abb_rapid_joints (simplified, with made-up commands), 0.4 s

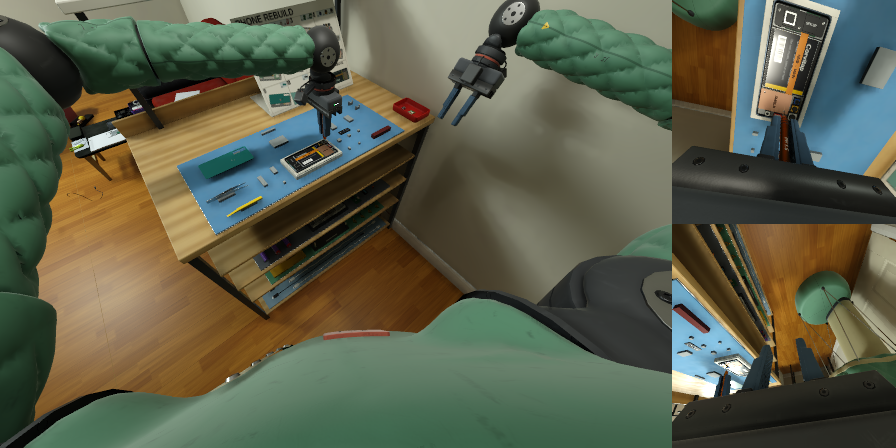R joints 75 79 -69 111 -61 93 -81, 614 -456 157, -21 45 -87, -91 -41 0, 34. L joints 96 15 -99 94 95 -82 -167, 747 -137 83, 1 0 -100, 91 42 1, 12. Torso joints 577. Base. Camera 130 -23 503, 54 -13 -83, -24 -97 0
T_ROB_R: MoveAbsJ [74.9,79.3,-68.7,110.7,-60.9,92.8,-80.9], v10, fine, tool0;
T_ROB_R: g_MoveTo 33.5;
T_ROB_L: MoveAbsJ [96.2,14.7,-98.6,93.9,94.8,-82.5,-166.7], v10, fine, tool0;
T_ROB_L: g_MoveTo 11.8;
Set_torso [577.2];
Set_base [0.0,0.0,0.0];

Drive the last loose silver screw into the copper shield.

T_ROB_R: MoveAbsJ [74.9,79.3,-68.7,110.8,-60.9,92.8,-80.9], v10, fine, tool0;
T_ROB_L: MoveAbsJ [96.9,14.8,-99.2,94.0,95.6,-81.8,-140.1], v10, fine, tool0;
T_ROB_L: g_MoveTo 0.2;
